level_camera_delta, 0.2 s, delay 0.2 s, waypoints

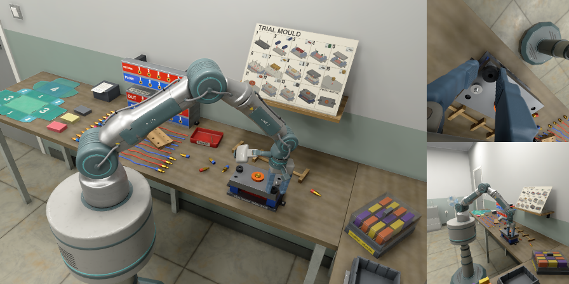R 243 951 966, -9 100 0, -100 -9 1, 38. Camera 1059, 1 60 80, 100 -2 0

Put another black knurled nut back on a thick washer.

R500500500500500500483
